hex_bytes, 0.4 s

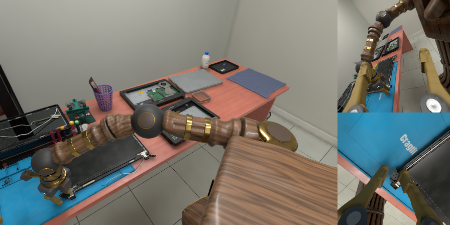R -326 664 361, -10 99 8, 30 -5 95, 24. L -255 420 126, 64 9 76, 71 31 -63, 100. Camera 687, 4 61 79, 100 -6 0

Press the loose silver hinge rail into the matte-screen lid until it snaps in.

7EB7FC854800800800C34800800800800800800000
